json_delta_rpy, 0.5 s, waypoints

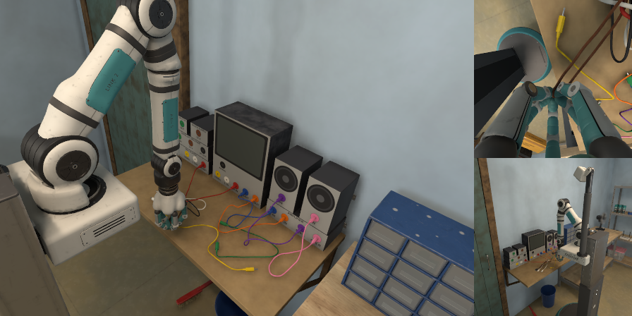R 323 7 85, 0 0 -100, 32 -95 0, 3, tips 0 -10 144, 10 -4 143, 6 8 143, -5 7 143, -9 -3 143. Base. Camera -96 -623 853, 63 55 -55, 69 -72 7

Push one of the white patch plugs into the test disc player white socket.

{"arm": {"position": {"x": -2.1, "y": -4.0, "z": 1.3}, "grip": 0.00, "thumb": {"thumb_x": 0.0, "thumb_y": 6.9, "thumb_z": -4.0}, "index": {"index_x": -11.7, "index_y": 4.9, "index_z": -7.6}, "middle": {"middle_x": -7.8, "middle_y": -10.3, "middle_z": -7.9}, "ring": {"ring_x": 7.0, "ring_y": -9.6, "ring_z": -7.2}, "little": {"little_x": 11.4, "little_y": 4.5, "little_z": -7.3}}, "base": {"forward": 0.2, "left": 0.0, "turn_left": 0.0}}
